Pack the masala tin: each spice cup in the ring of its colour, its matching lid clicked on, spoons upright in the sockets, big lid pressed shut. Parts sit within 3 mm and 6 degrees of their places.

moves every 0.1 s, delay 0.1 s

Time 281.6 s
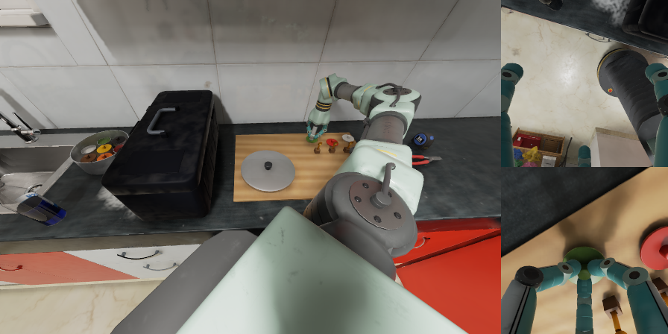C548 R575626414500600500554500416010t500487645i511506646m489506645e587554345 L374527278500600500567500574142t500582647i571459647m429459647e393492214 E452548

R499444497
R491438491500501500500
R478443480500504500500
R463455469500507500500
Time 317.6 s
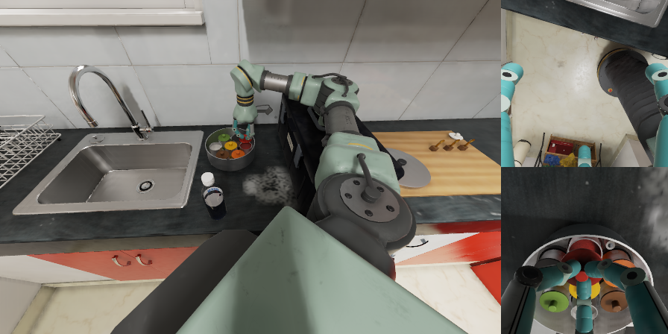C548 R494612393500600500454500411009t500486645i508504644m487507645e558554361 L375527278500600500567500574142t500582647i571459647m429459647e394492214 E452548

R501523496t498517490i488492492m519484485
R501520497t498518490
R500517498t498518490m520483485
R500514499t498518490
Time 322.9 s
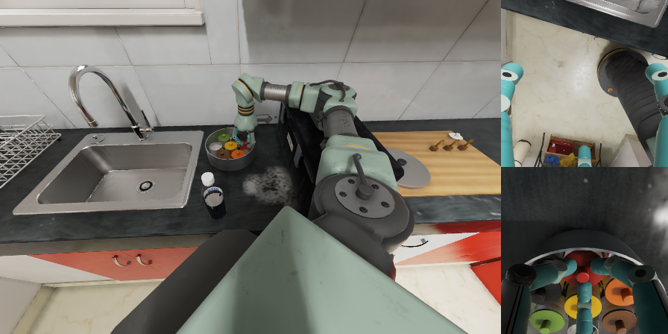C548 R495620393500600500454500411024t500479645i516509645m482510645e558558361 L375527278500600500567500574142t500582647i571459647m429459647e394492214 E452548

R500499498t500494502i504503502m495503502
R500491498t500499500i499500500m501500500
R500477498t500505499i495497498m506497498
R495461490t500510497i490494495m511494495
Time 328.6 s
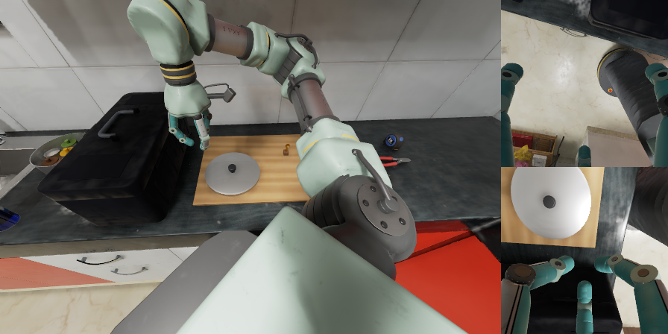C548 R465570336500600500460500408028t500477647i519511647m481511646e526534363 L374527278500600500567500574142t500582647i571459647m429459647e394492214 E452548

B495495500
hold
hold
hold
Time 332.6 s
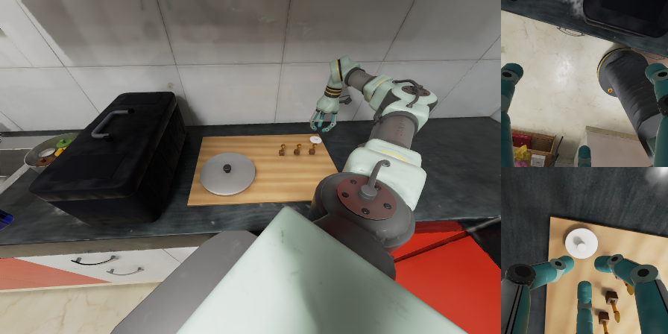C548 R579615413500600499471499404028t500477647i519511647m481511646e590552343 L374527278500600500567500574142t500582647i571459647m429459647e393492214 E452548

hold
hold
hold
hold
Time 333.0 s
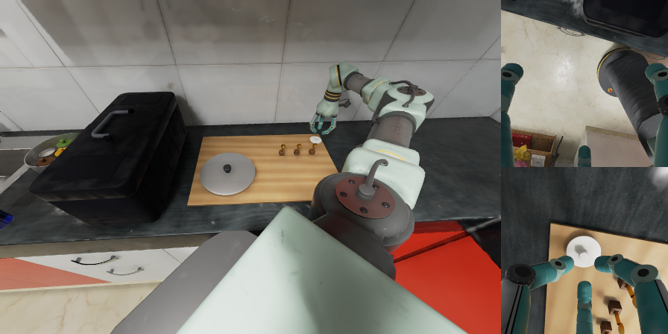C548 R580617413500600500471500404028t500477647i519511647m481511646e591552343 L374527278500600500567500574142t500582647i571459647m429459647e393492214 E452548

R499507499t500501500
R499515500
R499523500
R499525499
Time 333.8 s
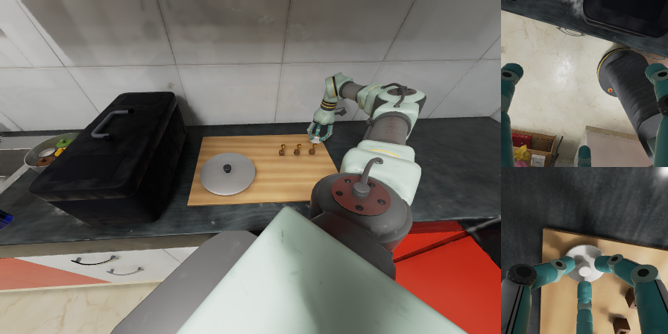C548 R580627413500600500471500404028t500478647i519511647m481511646e589554344 L374527278500600500567500574142t500582647i571459647m429459647e393492214 E452548

hold
hold
hold
Rt500506500i496497500m504498500
hold
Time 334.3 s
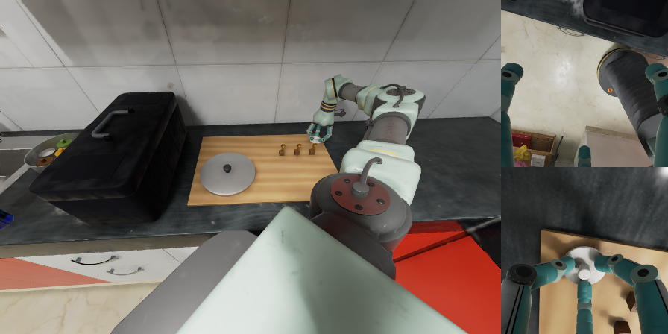C548 R580628413500600500471500404026t500479647i518511647m481511646e589554345 L374527278500600500567500574142t500582647i571459647m429459647e393492214 E452548

Rt500506500i495497500m504498500
Rt500505500i495498500m504498500
Ri496498500m504498500
Rt500501499i498499499m500499500
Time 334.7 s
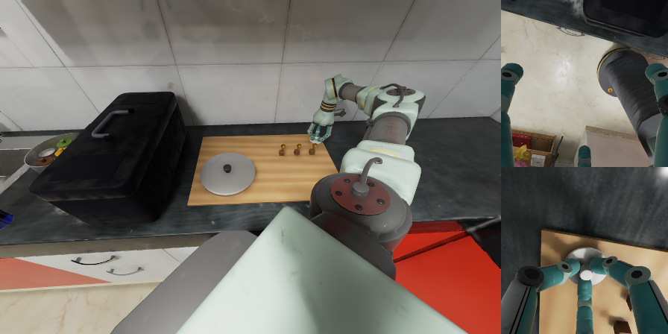C548 R580628413500600500471500404014t500486647i514508647m486508647e589554345 L374527278500600500567500574142t500582647i571459647m429459647e393492214 E452548

Rt500507496i490495494m508495495
Rt500513493i484491490m515491490
R500491499t500512494m515492491
R500478498
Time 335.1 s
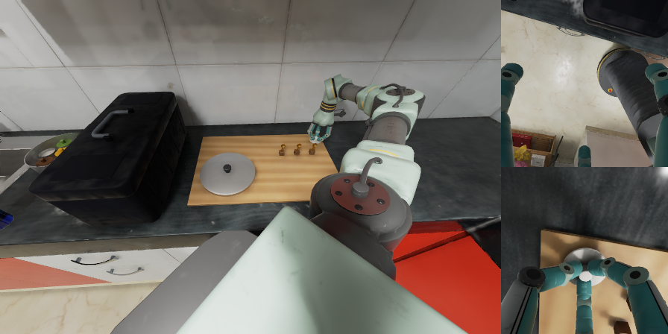C548 R580628413500600500471500404010t500489645i511506645m487507645e589554344 L374527278500600500567500574142t500582647i571459647m429459647e393492214 E452548

R500460498i485492491
R499443497t500508496i488493493m512494494
R491438492500499500500t500506497i490494495m510495496
R476443482500497500500t500507496i489494494m510495495
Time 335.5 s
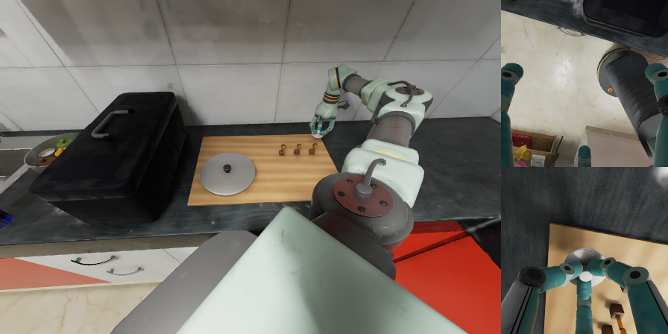C548 R579614413500600500471500404010t500489645i512506645m487507645e591552343 L374527278500600500567500574142t500582647i571459647m429459647e393492214 E452548

R461456471500494500500t500508495i488493493m512494493
R449469463500493500500t500510495i486493492m513493492
R443478458500492500500m514493492
R440483455500492500500t500511494i484492490m515492491
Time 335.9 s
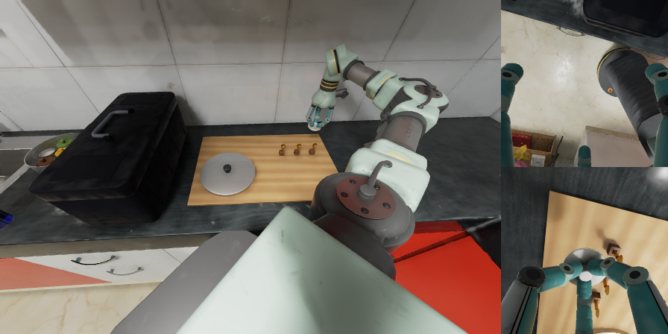C548 R565602404500600501477501403010t500489645i512506646m488507645e595550339 L374527278500600500567500574142t500582647i571459647m429459647e393492214 E452548

R439485455499491500500
R439486454499491500500i484492491
R438487454499491501500m515493492
R438487454499491501500
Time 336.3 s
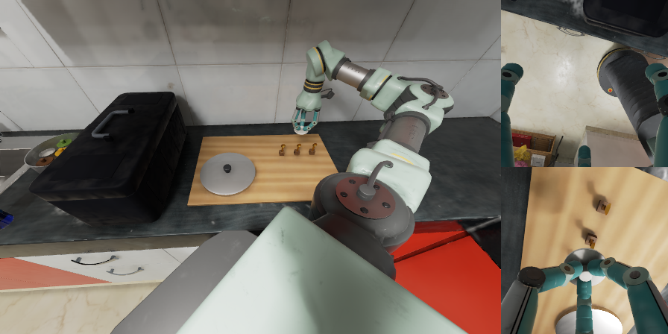C548 R547598390500600500487501401009t500489645i511506645m488507645e595550340 L374527278500600500567500574142t500582647i571459647m429459647e394492214 E452548

R439486455499491501500
R439486455500491500500
R439486455500491500500
R439486455500491500500t500508496i487493493m512494493e465500526 Le500501504
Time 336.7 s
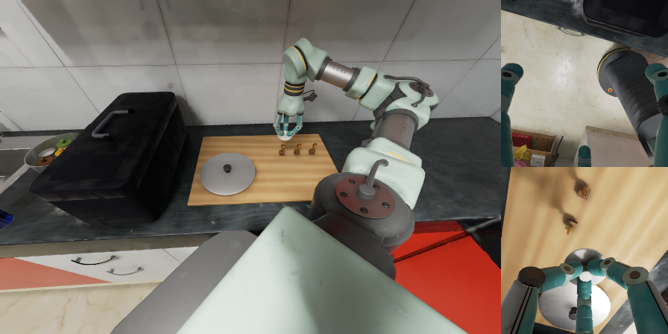C548 R527594377500600501496501400009t500489645i511506645m488507645e588550345 L375527278500600500567500574142t500582647i571459647m429459647e394492214 E452548

R439486455499491500500t500506497i489495494m510496495
R439486455499492500500t500507497m511495495
R439485455500491500500
R439485455500491500500
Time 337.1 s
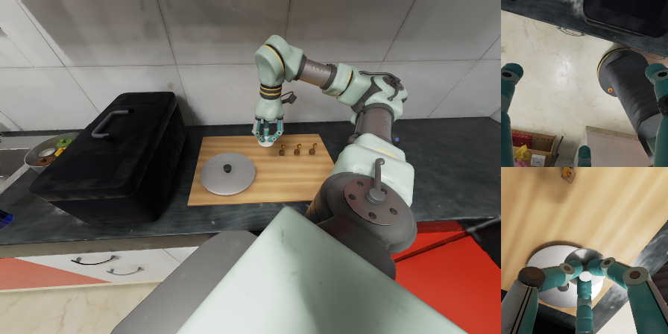C548 R508590363501600500505500400010t500489645i511506646m487507646e575550354 L375527278500600500567500574142t500582647i571459647m429459647e394492214 E452548

R440482455500490501500
R441479456499491501500
R442473457499491501500t500506497i490495495m510496495
R444467458500492500500
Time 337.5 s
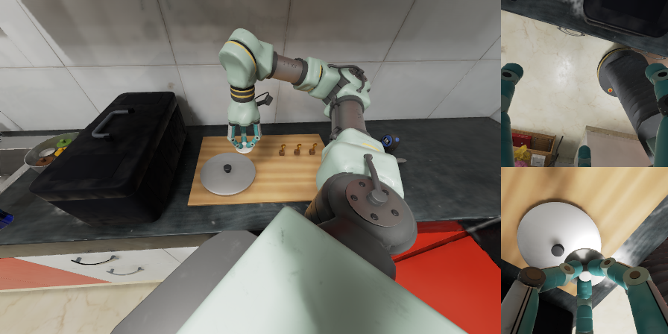C548 R490585350500600500516500401010t500489646i512506646m487507646e556547361 L375527278500600500567500574142t500582647i571459647m429459647e394492214 E452548

R446462459500492500500
R448459461500492500500m509496495
R454461465500492500500
R462467471500493500500i490496495
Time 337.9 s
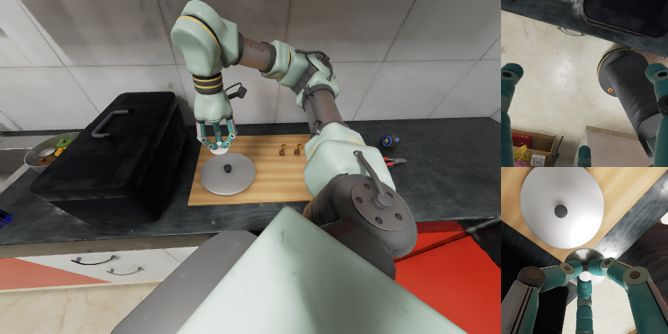C548 R473573339500600500524500403010t500489646i512506646m487507646e534539364 L375527278500600500567500574142t500582647i571459647m429459647e394492214 E452548

R474476479
R485486487
hold
hold
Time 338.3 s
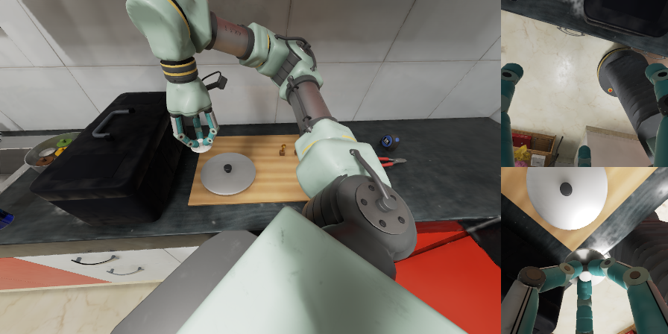C548 R467568334500600500528500404010t500489646i511507646m487507646e525535363 L375527278500600500567500574142t500582647i571459647m429459647e394492214 E452548

hold
hold
hold
B501501500
B504504500
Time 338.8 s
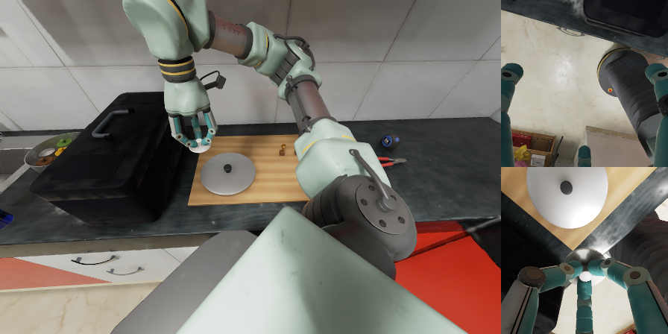C548 R467567334500600500528500404010t500489646i511507646m487507646e524535363 L375527278500600500567500574142t500582647i571459647m429459647e394492214 E452548

B509509500
B513513500
B518518499
B522523499
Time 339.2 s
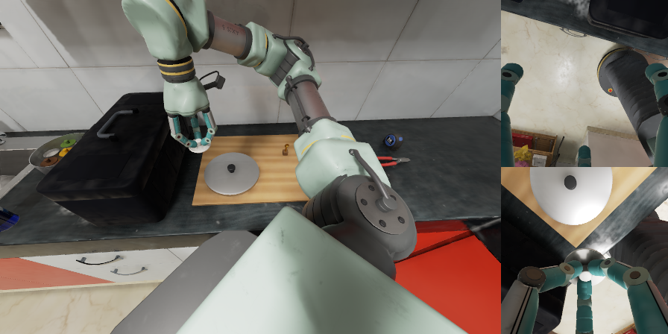C548 R466568334500600500528500404010t500489646i511507646m487507646e523535362 L374527278500600500567500574142t500582647i571459647m429459647e393492214 E452548

B527527500
B530530500
B534534499
B537538499
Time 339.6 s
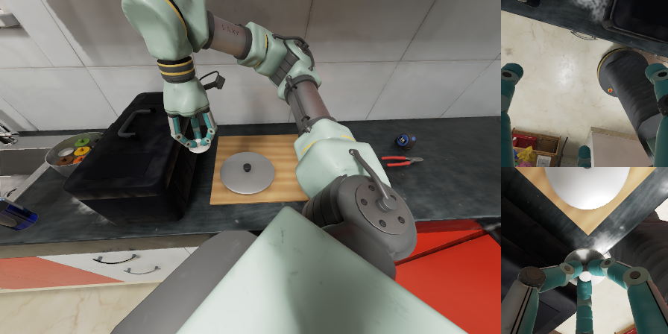C548 R466568334500600500528500404010t500489646i511507646m487507646e524535362 L375527278500600500567500574142t500582647i571459647m429459647e393492214 E452548

B541541500
B544544500
B546547499
B548549499
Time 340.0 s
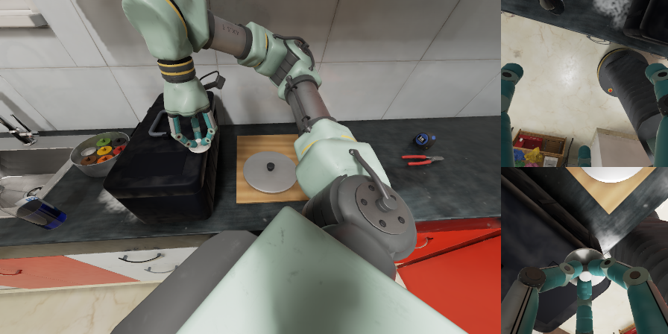C548 R466568334500600500528500404010t500489646i511507646m487507646e524535362 L375527278500600500567500574142t500582647i571459647m429459647e394492214 E452548

B550550499
B551551499
B552553499
B553554499
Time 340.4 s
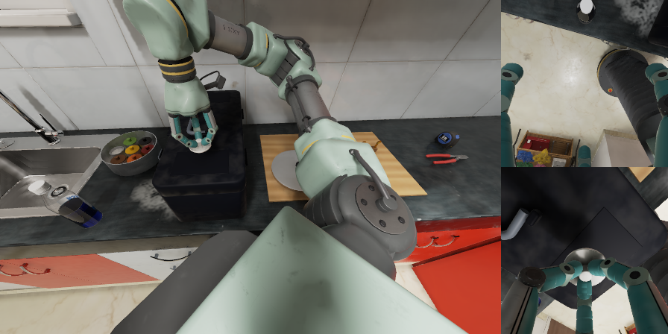C548 R466568334500600500528500404010t500489646i511507646m487507646e524535362 L375527278500600500567500574142t500582647i571459647m429459647e394492214 E452548

B553553499
B552553499
B552552499
B551551499
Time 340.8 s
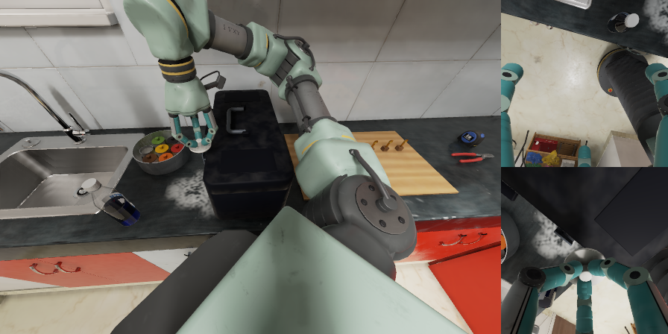C548 R467568334500600500528500404010t500489646i511507646m487507646e525535363 L375527278500600500567500574142t500582647i571459647m429459647e394492214 E452548

B549550500
B547548500
B545545499
B542542499
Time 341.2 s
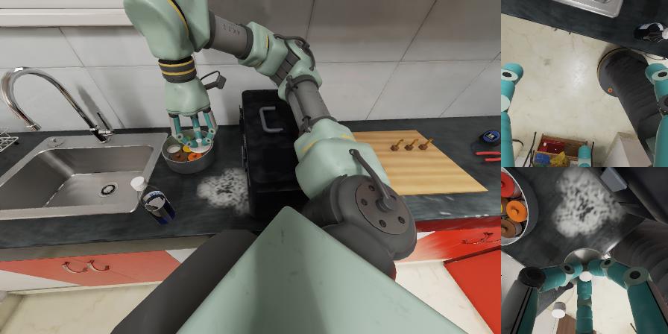C548 R467567334500600500528500404010t500489646i511507646m487507646e525535363 L375527278500600500567500574142t500582647i571459647m429459647e395492214 E452548

B539540499
B536537500
B533533500
B529529499
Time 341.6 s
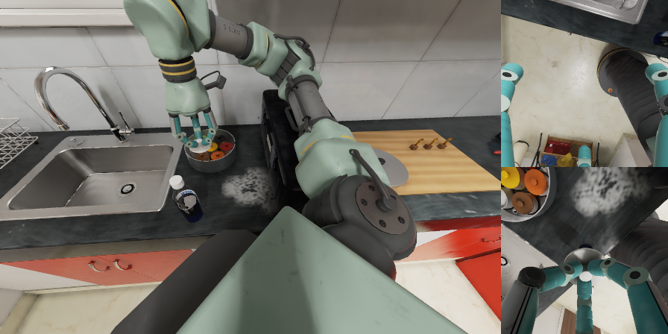C548 R467567334500600500528500404010t500489646i511507646m487507646e525535363 L375527278500600500567500574142t500582647i571459647m429459647e395492214 E452548

B525525499
Rm510497495 B520520500
B516516500
B511511500
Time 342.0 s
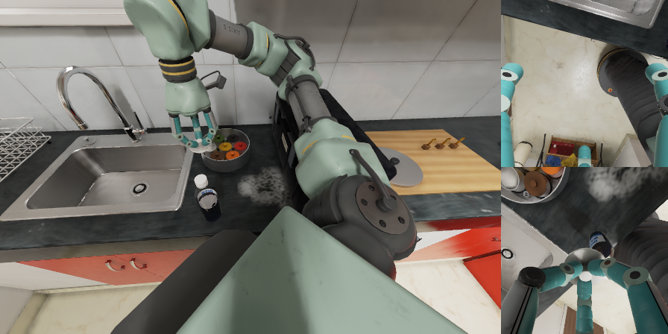C548 R467567333501600500528500404010t500489645i512507646m487508645e526535363 L375527278500600500567500574142t500582647i571459647m429459647e395492213 E452548

B507507500
hold
Ri489495494m510496495
hold
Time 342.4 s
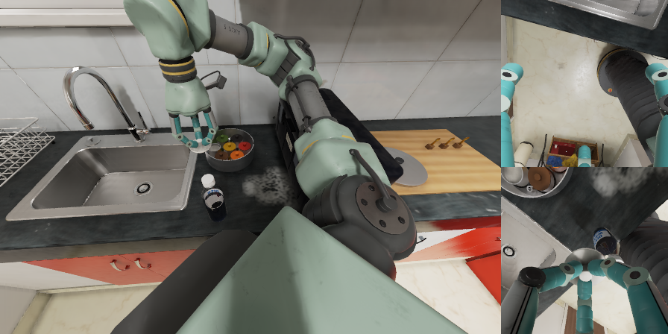C548 R467567334500600500528500404010t500489645i512507646m487508645e525535363 L375527278500600500567500574142t500582647i571459647m429459647e395492214 E452548

Rt500507497m511496495
hold
hold
Rt500506497m510496495
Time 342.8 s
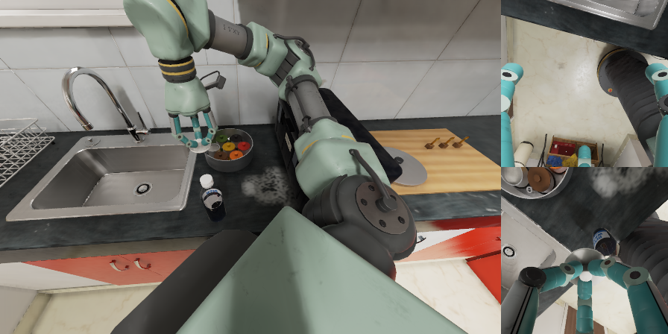C548 R467568334500600500528500404010t500489646i511507646m487508646e524535363 L375527278500600500567500574142t500582647i571459647m429459647e394492214 E452548

hold
hold
R500510508500498500500t500505497i490495495
R498522518500496500500m509496496
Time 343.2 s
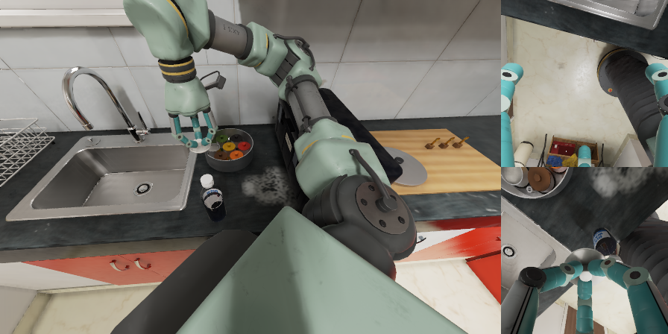C548 R467568334500600500528500404010t500489646i511507646m487508646e525535363 L375527278500600500567500574142t500582647i571459647m429459647e394492214 E452548

R496537531500494500500
R494546541500493500500t500506497i489495494m510496495
R494550549500491500500t500507496i488495493m511495494
R493548555500490501500t500508496i487494493m513495494
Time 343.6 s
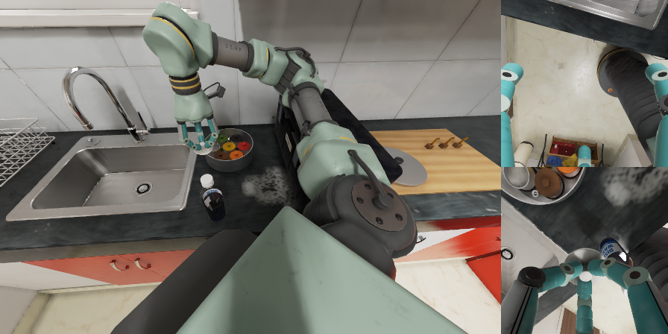C548 R465581345501600500535499406010t500489645i511507646m487508646e529542364 L375527278500600500567500574142t500582647i571459647m429459647e394492214 E452548

R493543560500490501500t500509495i485493491m514494492
R492539564501490501500t500510495i485492491m515493492
R492536566501490500500
R492534568501490500500i484492491
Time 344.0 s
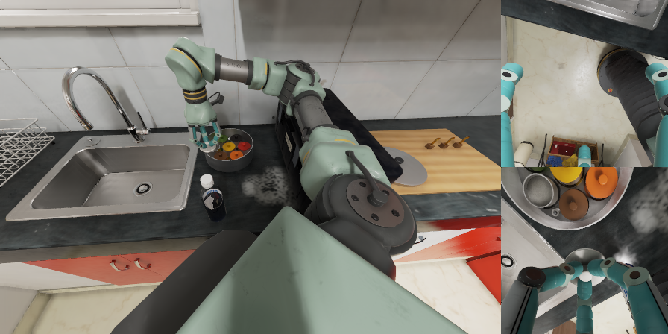C548 R462594365500600499545499411010t500489645i511507645m487507645e531548364 L375527278500600500567500574142t500582647i571459647m429459647e394492214 E452548

R491533568501490500500
R492532565501490501500
R494531551
R496528534502495501500
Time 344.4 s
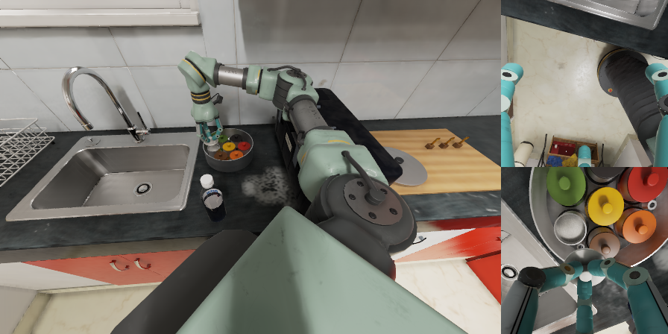C548 R459605385500600499554499416010t500489645i511507646m487507645e527551364 L375527278500600500567500574142t500582647i571459647m429459647e394492214 E452548

R498520517
hold
R499503501t500509495i485493491
hold
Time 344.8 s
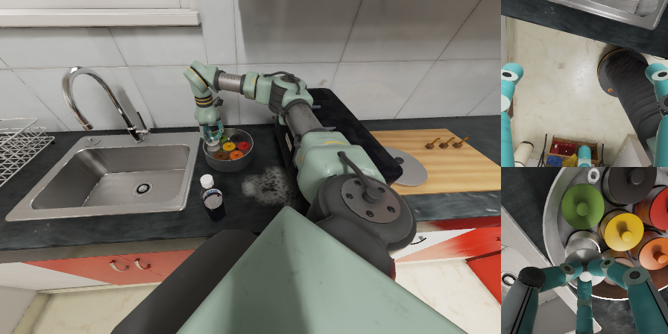C548 R459610390500600500556500417010t500489645i511507645m487507645e525554364 L375527278500600500567500574142t500582647i571459647m429459647e394492213 E452548

hold
hold
R499509500
R498519502
R498524502
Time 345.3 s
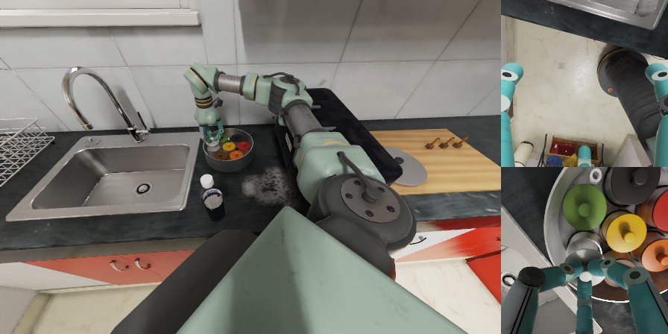C548 R458613390500600500556500417010t500489645i511507645m487507645e525555364 L375527278500600500567500574142t500582647i571459647m429459647e394492214 E452548

R499522501
R500518499
R500516498
R500512498
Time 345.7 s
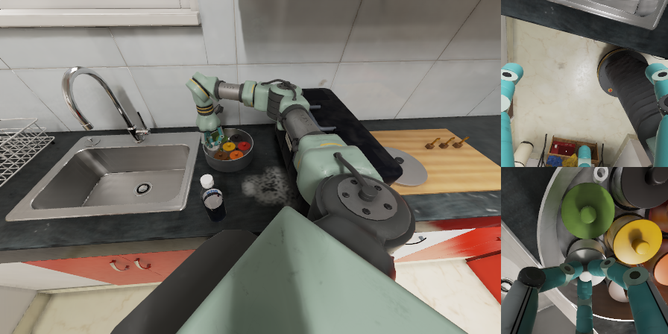C548 R458620391500600500556500417010t500489645i511507645m487508645e524559364 L375527278500600500567500574142t500582647i571459647m429459647e394492214 E452548

R500508499
R500507499t500510495i483492491m516493492
R500503500t500511494i483492490m516492491
R500497500i482492490m517492491
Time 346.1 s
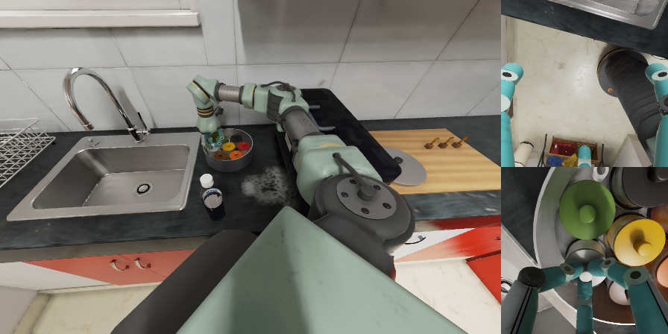C548 R458620391500600500556501417009t500489645i511507645m488508645e523560364 L375527278500600500567500574142t500582647i571459647m429459647e394492215 E452548

R500492500
R500490499
hold
hold
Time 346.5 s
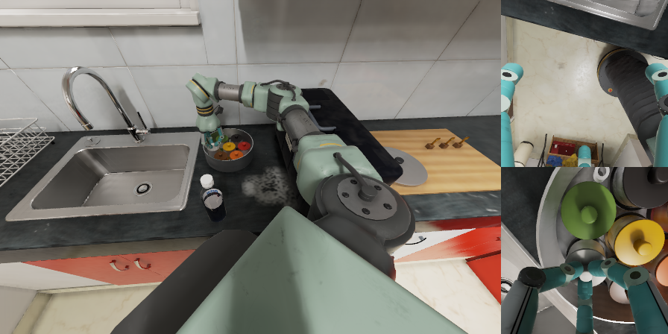C548 R458619391500600500556500417010t500490645i511507645m487508645e524558364 L375527278500600500567500574142t500582647i571459647m429459647e394492213 E452548

R501495498
Rt500510495i484492490m516493491
hold
R500499499
R500503499
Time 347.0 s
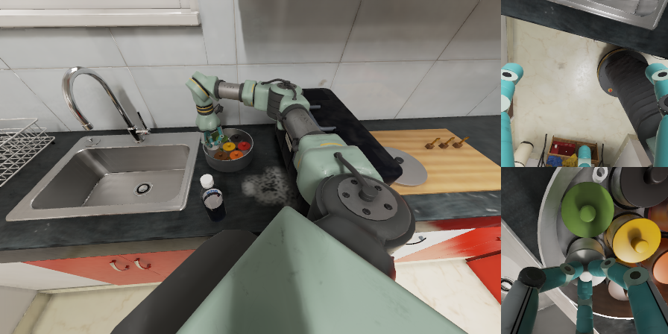C548 R458618391500600500556500417010t500490645i511507645m487508645e524558364 L375527278500600500567500574142t500582647i571459647m429459647e394492214 E452548

R501506499t500509495i484492491m515493492
R501506498
Ri485493491
R500500499
